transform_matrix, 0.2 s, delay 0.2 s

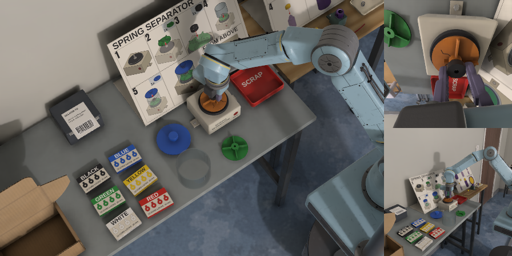R 544 274 885, -1 1 -100, 97 26 0, 26. Camera -222 815 2521, 39 -23 -89, -57 -82 -4
matrix: -0.262 0.965 -0.006 0.544 0.965 0.262 0.007 0.274 0.008 -0.004 -1.000 0.885; gripper: 0.026

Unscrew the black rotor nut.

matrix: -0.911 0.412 -0.001 0.552 0.412 0.911 0.013 0.268 0.006 0.012 -1.000 0.886; gripper: 0.000
